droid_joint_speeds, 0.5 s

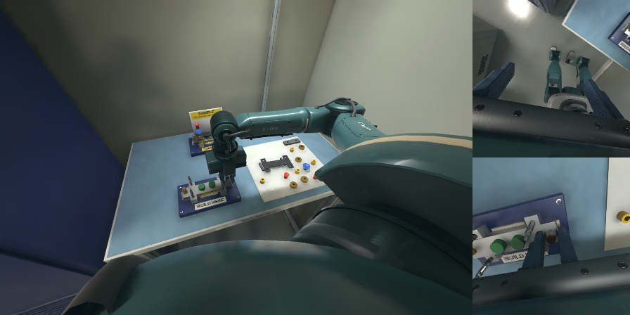R joints 69 54 -79 122 -103 91 -96, 374 -200 51, 0 0 -100, -30 -95 0, 21. L joints 148 55 -109 121 -48 99 -116, 300 217 337, 0 0 -100, 0 -100 0, 110. Torso joints 452. Base. Head -34 46. Camera 96 -46 478, 58 -40 -71, -57 -82 0

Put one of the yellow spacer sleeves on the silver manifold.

[0.09, 0.00, 0.07, 0.03, 0.13, 0.10, 0.02, 0.81, 0.00, 0.00, 0.00, 0.00, 0.00, 0.00, 0.00, 0.00, 0.000, 0.000, 0.000, 0.000, 0.00, 0.00]
